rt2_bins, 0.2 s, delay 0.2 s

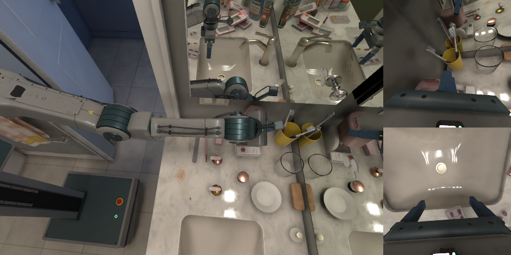R 724 -240 69, 0 0 -100, 0 -100 0, 110. L 957 288 160, 68 38 -63, 8 -89 -45, 0. Camera 726 -31 755, -7 45 -89, 100 9 -3

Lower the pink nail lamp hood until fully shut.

0 128 128 128 128 128 128 0 111 127 114 121 131 138 255
